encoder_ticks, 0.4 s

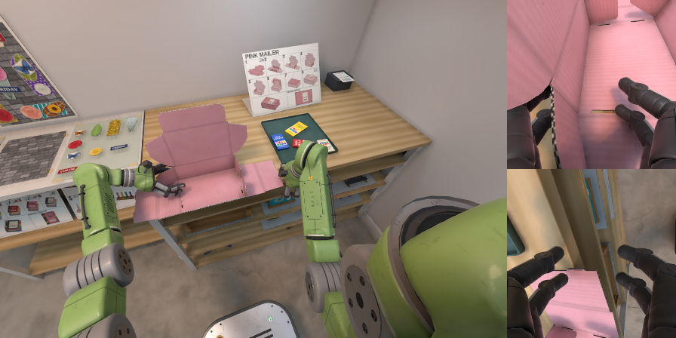R joints 17 -30 72 75 145 121 -41, 496 -293 831, 35 1 -94, -91 26 -33, 60, tips 19 -38 146, 18 38 146, -18 38 146, -18 -38 147. L joints 12 25 33 37 100 -120 32, 633 95 856, 10 -85 -52, -99 -1 -17, 60, tips 18 38 146, 18 -38 147, -18 -38 146, -18 38 147. Torso joints 621. Base. Head -19 50. Camera 104 -25 1463, 61 -21 -76, -32 -95 0
2238,1707,2868,2902,3697,3425,1576,60,19,-38,146,18,38,146,-18,38,146,-18,-38,147,2182,2331,2425,2473,3183,683,2407,60,18,38,146,18,-38,147,-18,-38,146,-18,38,147,621,0,0,2048,1833,2615

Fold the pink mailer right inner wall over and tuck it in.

2242,1752,2802,2919,3739,3340,1721,61,18,-39,147,18,38,147,-18,38,147,-18,-37,147,2181,2324,2417,2478,3172,692,2389,45,18,38,146,18,-33,147,-18,-38,147,-18,49,147,620,0,0,2048,1834,2615
